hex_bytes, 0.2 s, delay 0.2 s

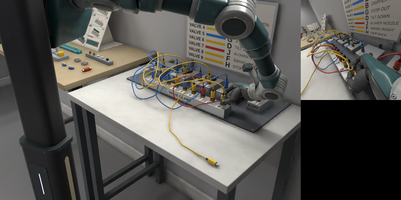R 251 547 1016, -73 68 12, 16 -1 99, 0, tips 22 38 104, 18 61 108, 6 45 63, -10 42 56, -22 42 51. Base. Camera 600, -1 46 89, 100 2 0

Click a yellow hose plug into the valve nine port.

8077FB801800800800DA37F67DB80A7F981F8078007EF81C8018017F48007FD8187FE8007FD
